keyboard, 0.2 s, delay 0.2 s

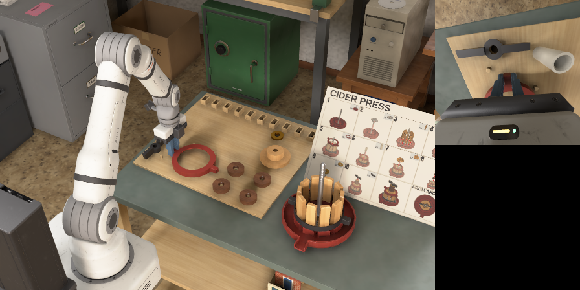R -207 1280 1476, 0 100 0, 57 0 82, 16. Base. Camera 1303, -3 65 76, 100 5 0

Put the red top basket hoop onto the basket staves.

> d3 r18 s2 x16
